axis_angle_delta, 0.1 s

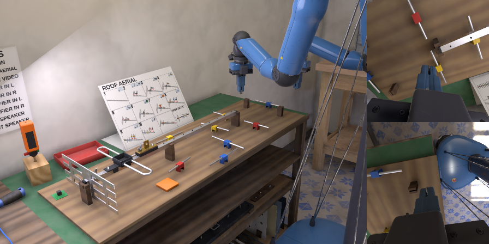R 315 -192 170, 0 0 -100, -100 0 0, 2. L 469 51 187, 0 0 -100, 57 82 0, 2. Base. Camera -420 1317 666, 65 -65 -38, -72 -70 -4

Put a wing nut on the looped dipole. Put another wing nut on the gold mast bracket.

right position: 0.0 0.2 0.1; rotation: -1.00 -0.08 0.01 0.2; gripper: 0.0
left position: 0.0 0.2 0.0; rotation: -0.99 -0.16 0.02 0.1; gripper: 0.0
base: 0.0 2.2 0.0
